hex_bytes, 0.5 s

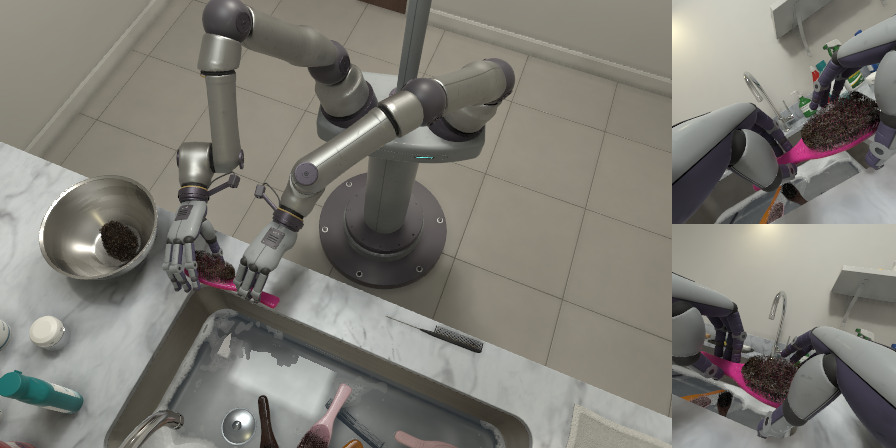R -280 1012 392, 24 68 -69, -31 -62 -72, 98, tips 17 -6 137, 28 109 138, 6 109 138, -17 109 134. L -186 1010 357, -31 82 -48, 35 56 75, 18, tips 17 -35 136, 24 -68 138, 6 -69 137, -13 -69 134. Camera 1371, -1 90 45, 100 1 0

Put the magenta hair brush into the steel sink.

80C7FC80780080080055A8018CE8017EC74280A8007378018147517FD7FF7FF800800800800F9480480B80E8008008008008008008008117F5
